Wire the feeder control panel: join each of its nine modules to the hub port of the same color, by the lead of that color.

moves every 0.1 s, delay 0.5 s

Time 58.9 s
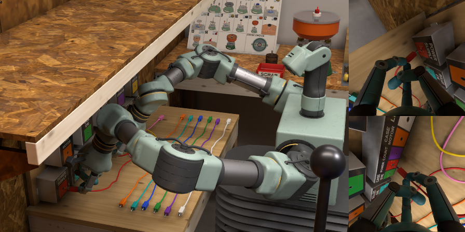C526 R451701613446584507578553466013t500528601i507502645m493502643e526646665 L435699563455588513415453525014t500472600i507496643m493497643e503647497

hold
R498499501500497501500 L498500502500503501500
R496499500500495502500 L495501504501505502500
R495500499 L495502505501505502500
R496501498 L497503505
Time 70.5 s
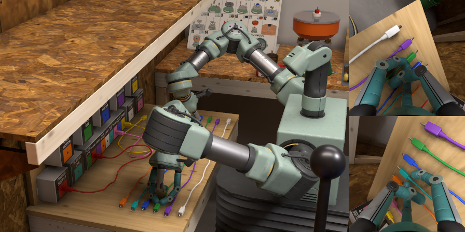C526 R513707690516581557478559422027t500528602i516509646m485509646e552636702 L489708557482581444475441423013t500472602i507497643m492497643e496638524

Ri504508503m495507504
hold
hold
Ri502502500m499501501
Ri502503500m499502501
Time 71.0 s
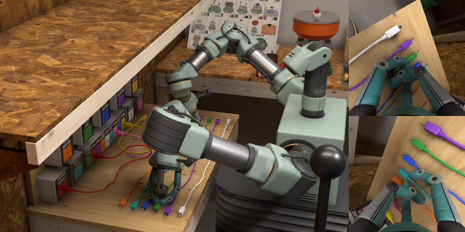C526 R513707690516581557478559422026t500528602i516508646m483508645e552636702 L489708557482581444475441423013t500472601i507497643m493497643e496638524

Ri503505500
Ri491498501m509497501
Ri485493494m515493494
Ri486494494m513494494
Ri491496494m509496494
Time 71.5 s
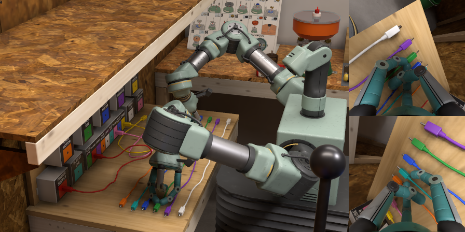C526 R513707690516581557478559422026t500528602i516508646m484508646e552636702 L489708557482581444475441423013t500472600i507497643m493497643e496638524

Ri493500497m508498497
Ri494500498
hold
R501499500t500500498m509498496
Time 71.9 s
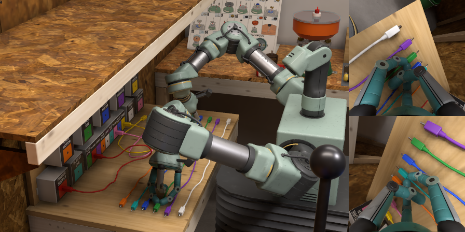C526 R513708690516581557478559422014t500528602i509504644m492503644e552636702 L489708557482581444475441423013t500472600i507497643m493497643e496638524

Ri494500497
hold
hold
hold
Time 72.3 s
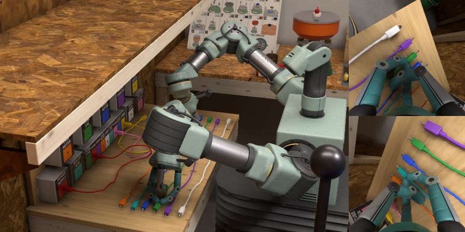C526 R513708690516581557478559422013t500528602i509503644m494502644e552636702 L489708557482581444475441423013t500472600i507497643m493497643e496638524

hold
R501494499500498500500 L501495501500503500500
R500487498500496500500 L502490503500506500500
R497475496500490500500 L501480507500511499500
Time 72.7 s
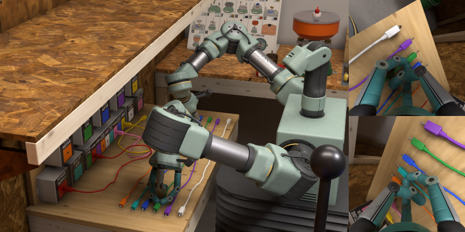C526 R513708690516581557478559422013t500528600i509503644m494501644e552636702 L489708557482581444475441423013t500472600i507497643m493497643e496638524

R492465495500484500500 L500473511501516499500
R483457493500477500500 L494467517501522498500
R474453492499471500500 L487466523501527498500
R466451489499467500500 L479466528501530498500
R462451486499465500500 L474467532501532498500
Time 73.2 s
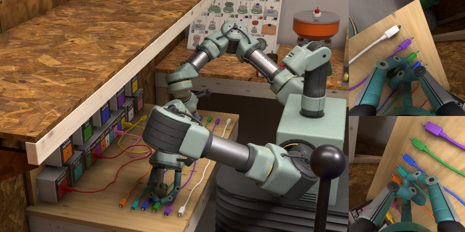C526 R513706690515581557480559422013t500528600i509503644m494502644e553634701 L489707558480581445472441424013t500472600i507497643m493497643e498636524

R460456477500465500500 L471471534501533498500
R460462467500465500500 L469476536501534498500
R460474454500466500500 L466484537502534498500
R460487445499467500500 L465491539502534498500
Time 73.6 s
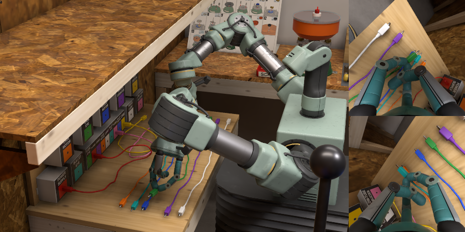C526 R507693688500581558501558419013t500528600i509503644m494502644e558625698 L486697564469582452453443433013t500472600i507497643m493497643e502628525

R461503440499467499500 L465500539502534498500
R463516440499467500500 L466508538501534498500
R466530444499467500500 L468516536502534498500
R469539449499468500500 L470522533502534498500
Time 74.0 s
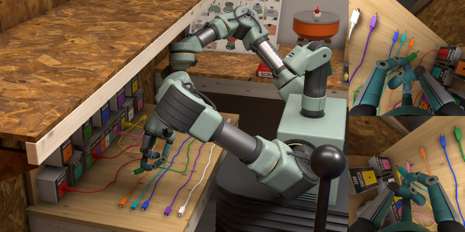C526 R493679680478582553533558425013t500528600i509503644m495502644e558620693 L476688576456584467430445454013t500472600i507497643m493497643e504624526

R472544458499470500500 L472525529502532498500
R474544466499472500500 L473525525502528499500
R476536480499477500500 L476521519501523499500
R478527490499482500500 L480516513501519499500
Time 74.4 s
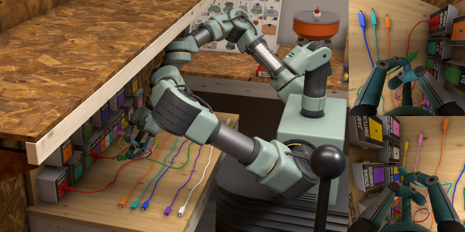C526 R479680660461582541559557442012t500528600i509503644m495502644e549624686 L464688589450586487416448484013t500472600i507497643m493497643e500630528

R483516499499488500500 L485510507501513499500
R488509502499492501500 L490506504501509500500
R494504502 L494503502
L498501501
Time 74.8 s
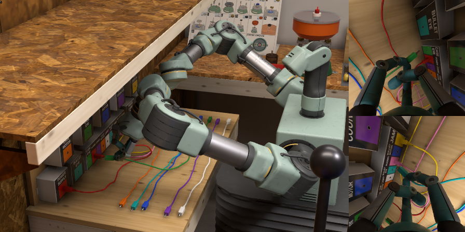C526 R469694646450583525575556465013t500528600i509503644m495502644e540635686 L454696599451587506414451513013t500472600i507497643m493497643e495640527

hold
hold
hold
hold
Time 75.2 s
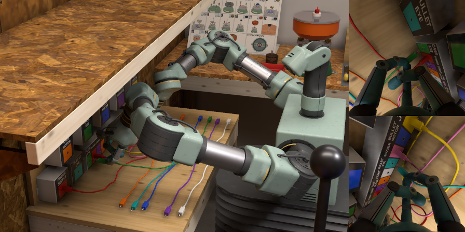C526 R463700644447583517579556475012t500528600i509503644m495502644e538640688 L449700602454587514416451526013t500472600i507497643m493497643e493644526

R496499501499497499500 L497500502501500502500
R492500502499494499500 L494501504501500503500
R491501502499494499500 L494502505501499503500
R494503500 L496503505
R497503499 L498503504
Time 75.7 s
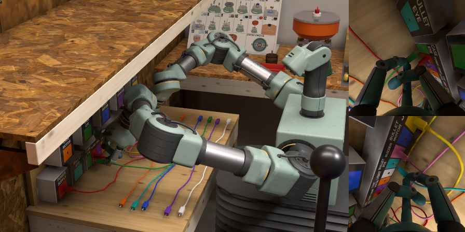C526 R462701645447583517579556476013t500528600i509503644m495502644e538641688 L449701602453587515417451526013t500472600i507497643m493497643e493644526

R498503498 L499503503
R498502499 L499502502
R497500500 L498500502
R497498502 L497498501
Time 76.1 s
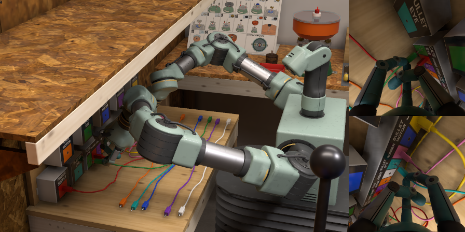C526 R460701645447584513581555479013t500528600i509503644m495502644e538643689 L447701604451586515418449525013t500472600i507497643m493497643e492645527

R497496503 L496496501
R498496502
hold
R499498501
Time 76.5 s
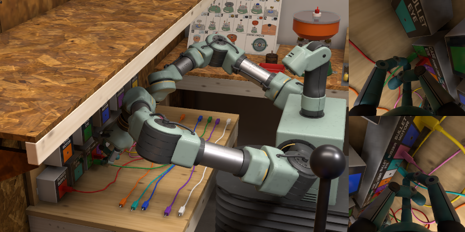C526 R459703644447584513581555480013t500528600i509503644m495502644e537644688 L446703605451586515418448525013t500472600i507497643m493497643e492646528

hold
hold
R497498502 L497497501
R494498503 L494496501
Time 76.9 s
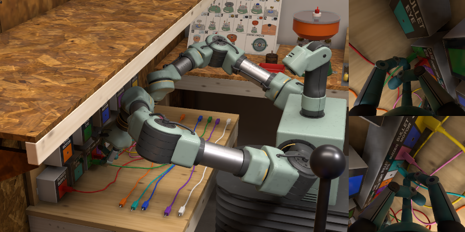C526 R458702645447584513581555480013t500528600i509505644m495503644e537644688 L445702605451586515418449525014t500472600i506495643m492495643e492646528

R490497504 L490496502
R488497505 L487496503
R487497506 L486497504t500500502
R486497507t500500501i494495497m507493495 L485497504i490506494m509506495
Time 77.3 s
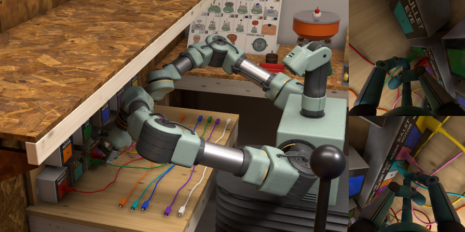C526 R458702645447584513581555480014t500528600i509505644m495503645e537644688 L445702605451586515418449525014t500472600i506495643m492495643e492646528

R486498507 L486498504t500500499i490508493m509508494
R488500506t500500501i495492496m507490494 L487499503i490510493m509510494
R493500504t500500502i494494496m508491495 L493499501
R498501502 L498500499i490509493m509509494
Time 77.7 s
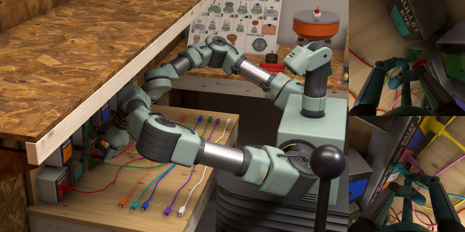C526 R456701646447584513582554480017t500528600i509509645m495507645e536644687 L443701605451586515418449525018t500472601i507491644m492490644e492646530

R503502500 L503501498
R507503498 L507502497
R507502498t500500497e502496501 L507501498
Rt500500498i493497497m508495496 Lt500500503
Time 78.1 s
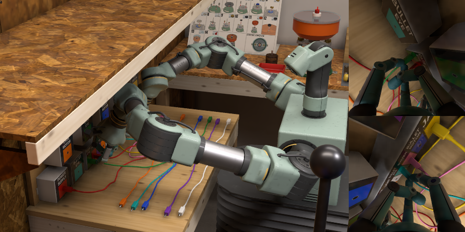C526 R454701646448584512582554480020t500528602i509511645m494510646e536645687 L441701606452586515417450525021t500472600i507489645m492488645e491647531

Ri493500498m507498497 Li490503494m509503495
Ri493501497 Lm509501496
Rt500500501 Lt500500498
Rm507499496 Li490501495
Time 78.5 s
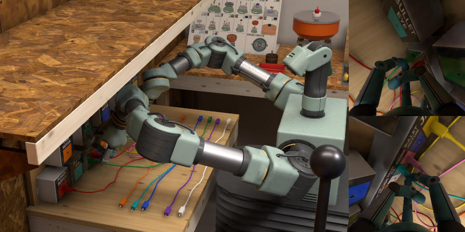C526 R455702646447584513581554480014t500528602i509506644m495504645e536644688 L442702606451586515418449525016t500472600i507494643m492493644e491647529

hold
L502498499
R502498499
hold
L502498500
hold
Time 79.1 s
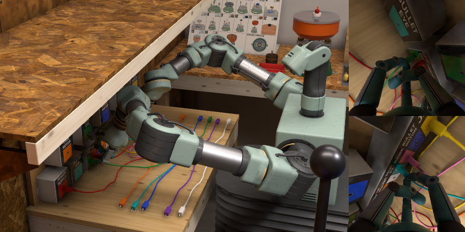C526 R456702646447584513581555480014t500528602i509505644m495503645e537643687 L442702606451586515418448525015t500472601i506495643m492495644e492646529

hold
Lt500500502i508495501m493496499
Lt500500499i508495499m492495499
Lt500500499i508496499m492496499
Li509496502m492496502
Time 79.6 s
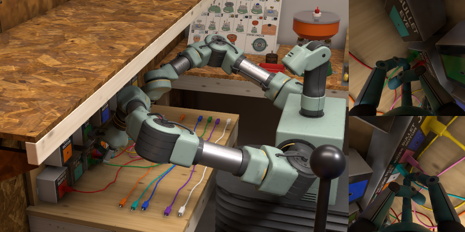C526 R456702646447584513581555480014t500528602i509505644m495503645e537643687 L442702605451586515418448525015t500472600i506495643m492495644e492646529

Li505499503m497499503
Lt500500501i502500503
Li500501502m502501502
Lt500500502i499501501
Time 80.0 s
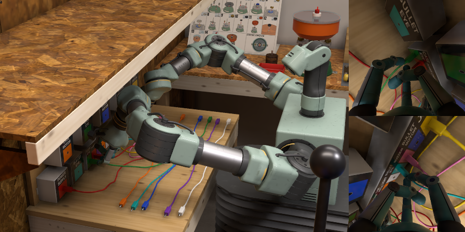C526 R456702645447584513581555480014t500528602i509505644m495503645e537643687 L443702605451586515418448525024t500472600i512491642m485491642e492646529

hold
hold
Ri508505499m490506501
Rm492505500
Rt500500501i508504499m492504500
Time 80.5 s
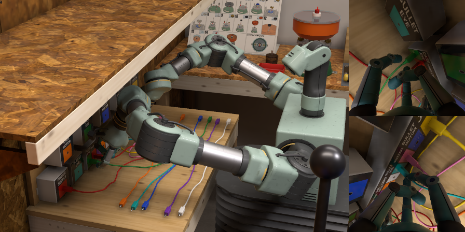C526 R456702645447584513581555480014t500528602i509505644m495503645e537643687 L443702605451586515418448525029t500472602i517490646m483490646e492646529

Ri507503502m491504502
Ri503501503m495502502
Ri500500503
Rt500500498i498499502
hold
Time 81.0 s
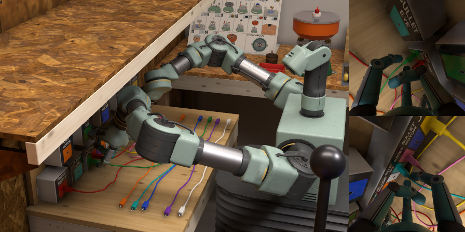C526 R456702645447584513581555480024t500528602i515510643m488508644e537643687 L443702605451586515418448525028t500472602i517490646m483490646e492646529

hold
hold
hold
R501499501t500500501
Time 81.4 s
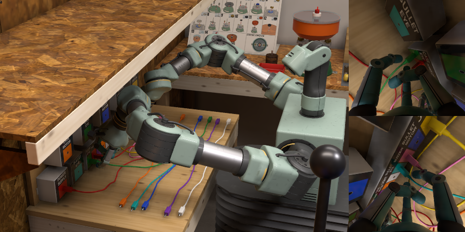C526 R456702645447584513581555480029t500528601i518510646m483510646e537643687 L443702605451586515418448525028t500472602i517490646m483490646e492646529

hold
Rt500500501
Rt500500501
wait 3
R502495499 L503495499
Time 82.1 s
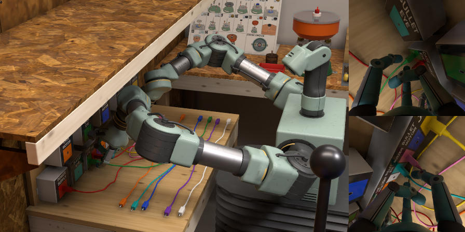C526 R456702646447584513581555480029t500528602i517510646m483510646e537643687 L443702605451586515418448525028t500472602i517490646m483490646e492646529

R505491499 L505491498
R511486502500504500500 L510485494500495500500
R518483507500509500500 L515482490500490501500
R525483516501517500500 L519484484499480501500
R531486524501525500500 L522487478499473501500
R535489530501531500500 L523490475499467501500e510477511
R537492533501534500500 L524491473499464502500
